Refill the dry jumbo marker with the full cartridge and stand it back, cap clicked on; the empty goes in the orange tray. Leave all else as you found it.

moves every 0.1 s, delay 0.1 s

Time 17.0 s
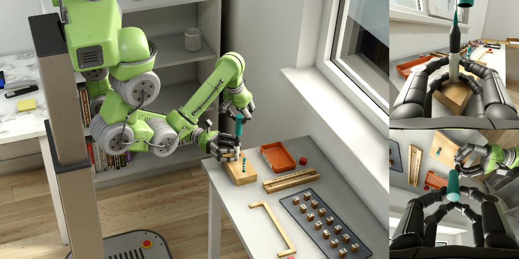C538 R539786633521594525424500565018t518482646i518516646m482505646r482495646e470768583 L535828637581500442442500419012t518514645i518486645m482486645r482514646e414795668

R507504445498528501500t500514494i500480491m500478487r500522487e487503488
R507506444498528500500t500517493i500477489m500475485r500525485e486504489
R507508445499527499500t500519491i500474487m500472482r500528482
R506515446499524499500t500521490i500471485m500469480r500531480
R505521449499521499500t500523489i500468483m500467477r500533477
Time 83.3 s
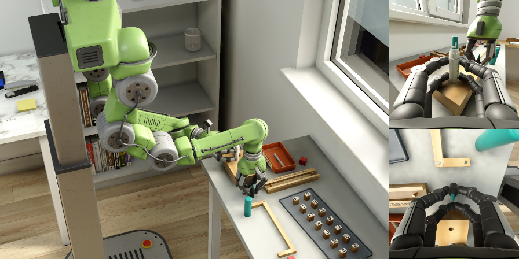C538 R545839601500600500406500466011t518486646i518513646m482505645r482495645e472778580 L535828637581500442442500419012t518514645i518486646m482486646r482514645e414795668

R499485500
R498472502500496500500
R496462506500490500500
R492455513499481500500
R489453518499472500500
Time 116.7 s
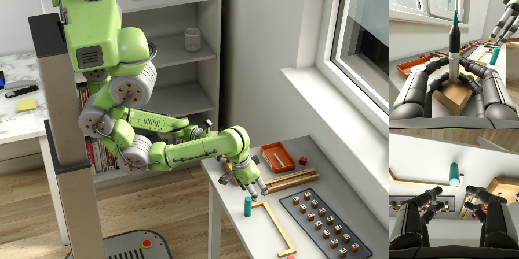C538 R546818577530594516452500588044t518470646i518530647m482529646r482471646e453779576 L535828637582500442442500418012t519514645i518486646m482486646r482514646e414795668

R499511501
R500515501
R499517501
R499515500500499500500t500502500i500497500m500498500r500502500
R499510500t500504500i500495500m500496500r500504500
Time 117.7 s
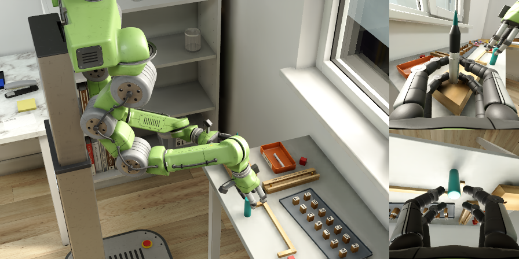C538 R546827578530594516452500588033t518476646i518524647m482524646r482476646e451781576 L535828637582500442442500418012t519514645i518486646m482486646r482514646e414795668

Rt500503500i500496500m500497500r500503500
Rt500503501m500497501r500503501
Rt500497501i500504502m500499502r500501502
Rr500503501
Rm500496500r500505500
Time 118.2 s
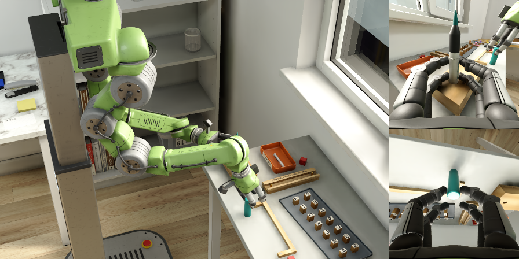C538 R545827578530594516452500588024t518480647i518519646m482518646r482481647e451781576 L535828637582500442442500418012t519514645i518486646m482486646r482514646e414795668

Rm500495500r500505500
Ri500501500m500495500r500505500
Rm500495500r500505500
Rm500495500r500505500
Rm500495500r500505500
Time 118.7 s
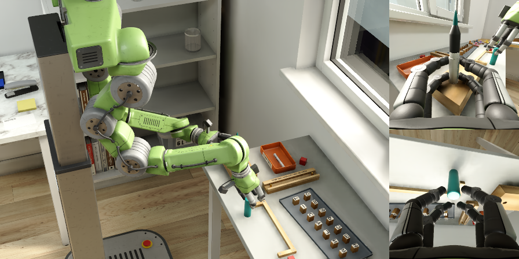C538 R545827578530594516452500588029t518477646i518522647m482512647r482488647e451781576 L535828637582500442442500418012t519514645i518486646m482486646r482514646e414795668

Rm500495500r500505500
Rm500495500r500505500
Rt500507498i500490497m500491496r500509496
Rt500516495i500478492m500480489r500520489
Rt500504500i500496500m500497499r500502499
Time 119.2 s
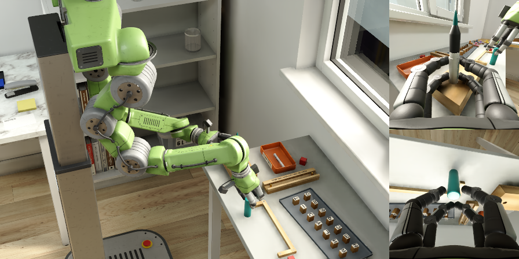C538 R545827578530594516452500588027t518478646i518521646m482507647r482494647e451781576 L535828637582500442442500418012t519514645i518486646m482486646r482514646e414795668

Rt500502499i500497499m500493497r500507497
Rt500510496i500485494m500481490r500519490
Rt500519491i500472486m500470481r500530481
Rt500520491i500471486m500469480r500531480
Rr500531480
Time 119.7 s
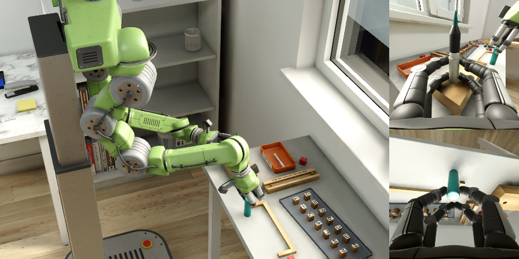C538 R545827578530594516452500588018t518482645i518516645m482505646r482495646e451781576 L535828637582500442442500418012t519514645i518486646m482486646r482514646e414795668

Rt501520491i500473487
hold
Lt499471483r500458471
hold
R500498500
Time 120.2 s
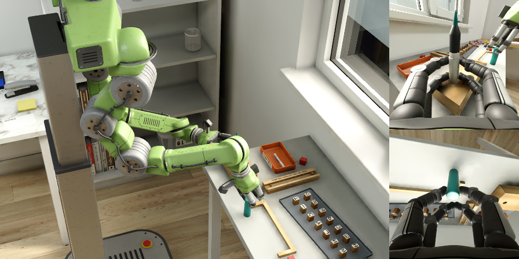C538 R545827578530594516452500588017t519482645i518515645m482505646r482495646e451781576 L535828637582500442442500418012t519514645i518486646m482486646r482514646e414795668

R500493500
R499486500
R499474502
R499462505500499500500
R498455511500497500500e511493499
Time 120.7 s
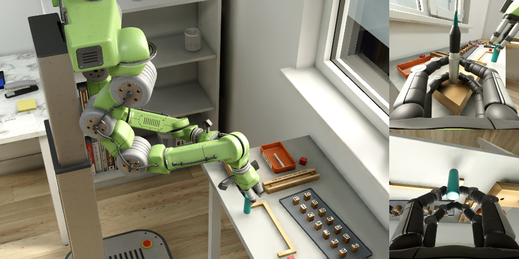C538 R545822578530594516452500588017t519482645i518515645m482505646r482495646e452780576 L535828637582500442442500418012t518514645i518486646m482486646r482514646e414795668

R497453518500496501500
R497453525500494501500
R496455531500493501500e517488500
R495461538500491501500e518492502
R494467542500490501500e519493504
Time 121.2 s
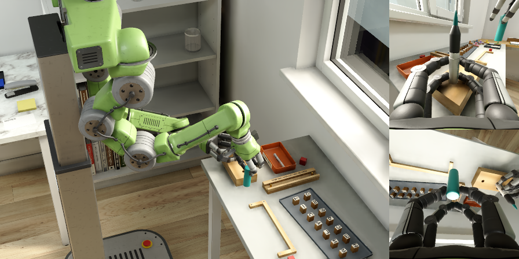C538 R544798588528594518445500583017t519482645i518515645m482505646r482495646e458774575 L535828637582500442442500418012t518514645i518486646m482486646r482514646e414796668

R493474547500489500500e514488505 Le501500500
R493480550500488500500e512488507
R493484551501488500500e512489509 Le501500500
R493487550501489500500
R493493546501490500500t499520491i501474487
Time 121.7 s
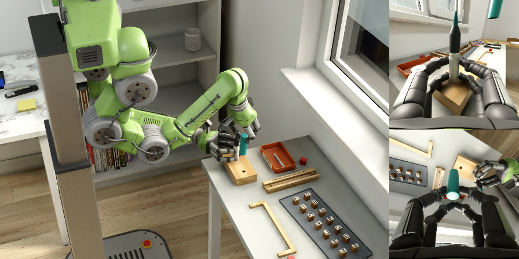C538 R541785612524594523430501571017t519482645i518515645m482505646r482495646e466769578 L535828637582500442442500418012t518514645i518486646m482486646r482514646e414795668

R494497541501490500500i501474487
R494501536501491500500i501474487
R495502533501492500500i501474487
R496504527501493500500i501474487
R496504520501495499500i501474487
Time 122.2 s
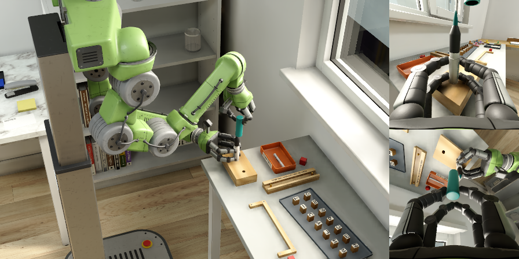C538 R538784633519595526419500559017t518482645i518515645m482505646r482495646e471768584 L535828637582500442442500418012t518514645i518486646m482486646r482514646e414795668

R497503511i501474487
R498501505501499500500i501474487
Ri501474487
Ri501474487
Ri501474487
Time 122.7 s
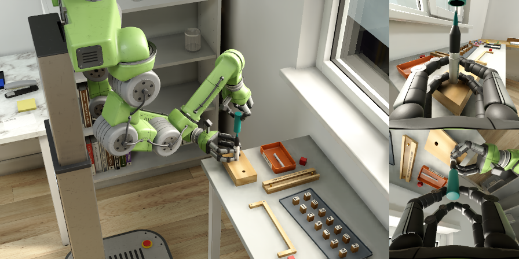C538 R537786640518594528416500555017t518482645i518515645m482505646r482495646e473769586 L535828637582500442442500418012t518514645i518486646m482486646r482514646e414795668

Ri501474487
Ri501474487
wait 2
R500501500
R500504500
R500507500
R500511500
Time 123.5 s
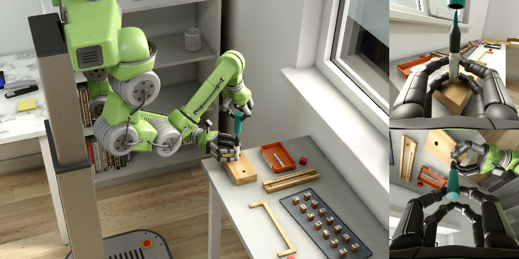C538 R537787640518594528416500555017t518482645i518515645m482505646r482495646e473770586 L535828637582500442442500418012t518514645i518486646m482486646r482514646e414795668

R500517500
R500522500
R499524500
R499523499
R499520499
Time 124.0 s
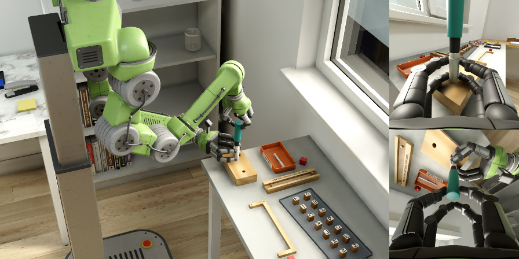C538 R538797640518594528416500555017t518482645i518515645m482505646r482495646e471775585 L535828637582500442442500418012t518514645i518486646m482486646r482514646e414795668

R499516499
R499511500
R499506500
R499503500
hold
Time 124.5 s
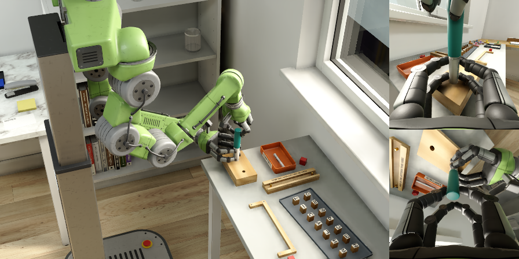C538 R538804640518594528416500555017t518482645i518515645m482505646r482495646e469779584 L535828637582500442442500418012t518514645i518486646m482486646r482514646e414795668

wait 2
Rt501530484i501462477m500459468r500541467
Rt501534480i501457470m500455460r500546460
R500500500t501534479i501456469m500454459r500546459
R500501500t500534479
R499503499
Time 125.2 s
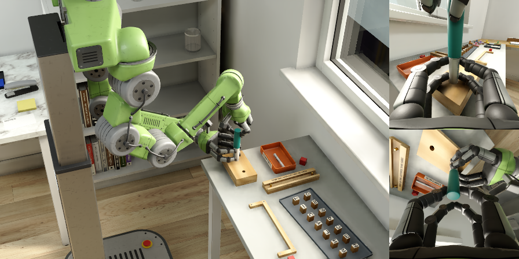C538 R538804640518594528416500555016t519483645i518515645m482505646r482496646e469779584 L535828637582500442442500418012t518514645i518486646m482486646r482514646e414795668

R499504499
R499507499
R499511500
R499514499
R499516499t500532481i500455468
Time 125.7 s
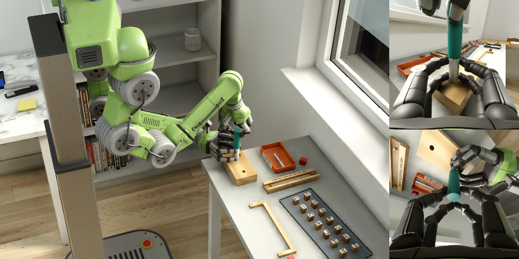C538 R538805640519594529416500555016t518484644i518516644m482504646r482496646e469779583 L535828637582500442442500418012t518514645i518486646m482485646r482514646e414795668

R499517499
hold
R499514499
R499510499
R500506499
R500502500
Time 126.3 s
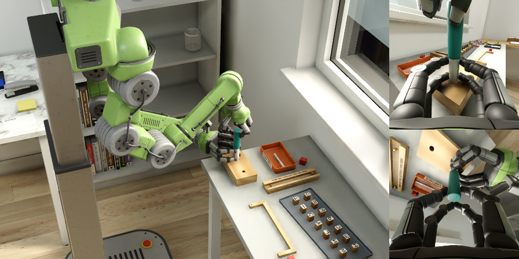C538 R538805640519594528416500555016t518484644i518516644m482504646r482496646e469780583 L535828637582500442442500418012t518514645i518486646m482485646r482514646e414795668

R500500500
R499500499
R499500499
hold
hold
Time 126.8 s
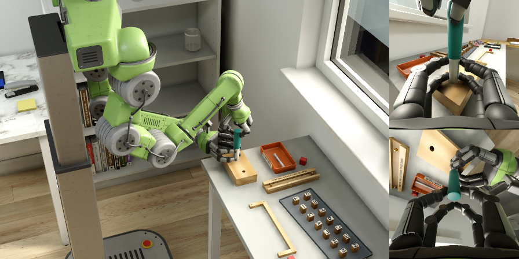C538 R538805640518594528416500555016t518484644i518516644m482504646r482496646e469779583 L535828637582500442442500418012t518514645i518486646m482486646r482514646e414795668

R499498500
R499497500
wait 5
Rt500517492i500474487m500473483r500528483 Lt500485493i500524489m500523489r500476488
Rt499500500i500499500m500499500r500501500 Lt500501500i500501500m500501500r500499500
Rt500499500i500501500m500501500r500499500 Li500499500m500499500r500501500
Rt500499500i500501500m500501500r500499500 Lt500501500i500499500m500499500r500501500
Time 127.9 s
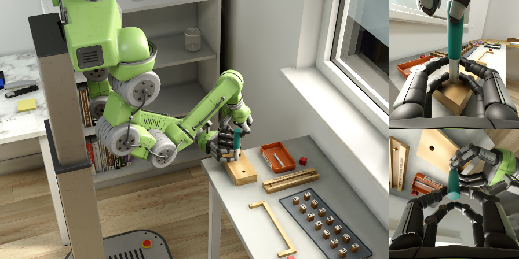C538 R538804640518594528416500555019t518482645i518517645m482506646r482494647e469779583 L535828637582500442442500418015t518516646i518484646m482484646r482516646e414795668

Rt500499499i500501499m500501499r500499499 Lt500501500i500499500m500499500r500501500
Rt500498499i500501499m500501499r500498499 Lt500502500i500498500m500498500r500501500
Rt500493501i500506501m500509500r500491500 Lt500506500i500494500m500494500r500506500
Rt501492501i500507501m500515500r500486500 Li500494500m500494500
Rt501494502i500505502m500514501r500486501 Li500496500m500496500
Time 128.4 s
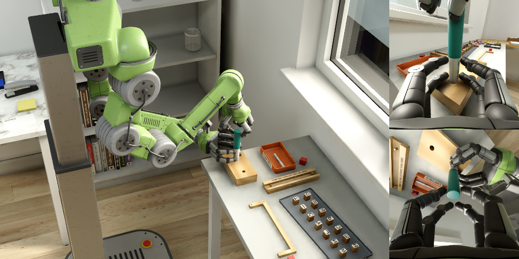C538 R538804640518594528416500555028t518477645i518521645m482511646r482489646e469779584 L535828637582500442442500418024t518520646i518480646m482480646r482520646e414795668

Rt500499501i500501501
Rt500502501i500498501 Lt500500501
Rt500503500r500498500
Rt500503500
hold
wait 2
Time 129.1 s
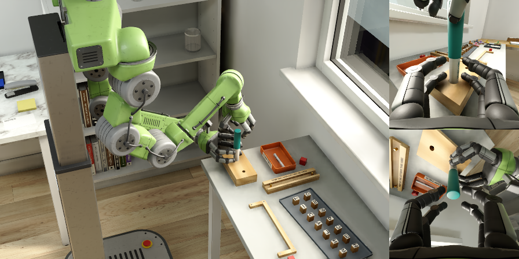C538 R538804640518594528416500555030t518477646i518523647m482522647r482477647e469779584 L535828637582500442442500418029t518523647i518477646m482477646r482523646e414795668

R499497499t500495501i500506500m500506500r500495500 L498499500t500505500i500495500m500495500r500505500
R499493499t500489501i500511500m500512500r500489500 L495498503t500511500i500489500m500489500r500510500
R499487499t500486500i500515500m500515500r500486500 L489497507t500515500i500485500m500485500r500514500
R497480497 L482496511
R494475492r500493500 L476493515r500507500
R488473484t500498500 L472488519
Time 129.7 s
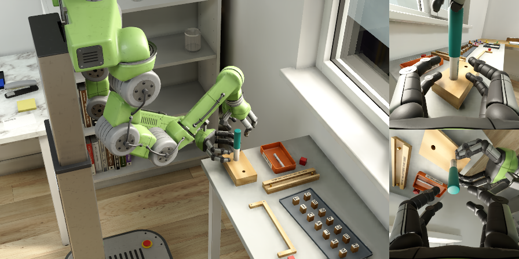C538 R537799639518594528416500555055t518464647i518535647m482535647r482465647e470777584 L531827640582500442442500418055t518536647i518465646m482465646r482535647e410795666

R484475477 L470484520
R481480472 L471482519
R482485473 L476483516
R500500499500500500500 L500500500500500500500
R507505511 L509506493
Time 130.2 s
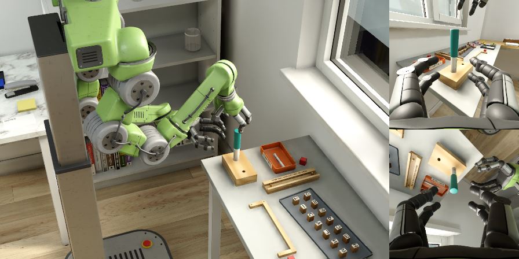C538 R530788628519594529416500555060t518462647i518538647m482538647r482462647e463772579 L517820649582501442442500418060t518538647i518462646m482462646r482537647e399791658

hold
hold
hold
hold
hold
